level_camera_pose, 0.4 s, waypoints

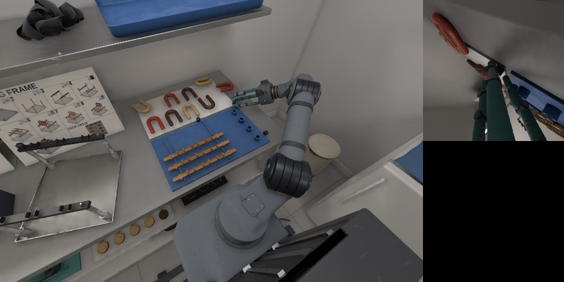R 133 631 743, -84 47 27, 44 88 -15, 41. Base. Camera 667, 0 81 59, 100 0 0
R533658436416547527544588485041 B500500500

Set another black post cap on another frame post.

R533658436416547528545588485041
